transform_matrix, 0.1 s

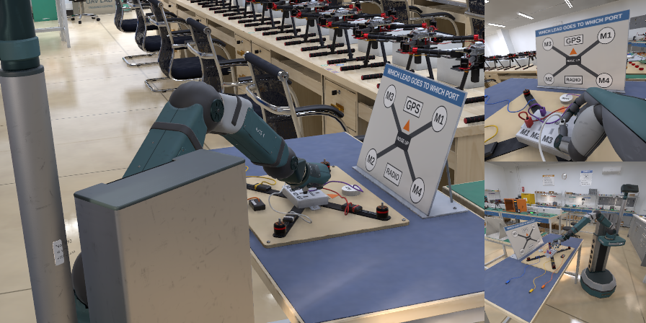R 263 -743 59, 63 -39 -68, -53 -85 0, 3, tips 17 33 107, 18 56 109, 7 45 63. Base. Camera -889 660 705, 66 -68 -30, -73 -68 -6
matrix: 0.575 -0.527 0.626 0.263 -0.354 -0.850 -0.390 -0.743 0.737 0.002 -0.676 0.059; gripper: 0.003; thumb: 0.017 0.033 0.107; index: 0.018 0.056 0.109; middle: 0.007 0.045 0.063
base: 0.000 0.000 0.000

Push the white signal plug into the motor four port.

matrix: 0.567 -0.532 0.629 0.263 -0.360 -0.847 -0.391 -0.745 0.740 -0.005 -0.672 0.051; gripper: 0.000; thumb: 0.018 0.041 0.102; index: 0.020 0.046 0.103
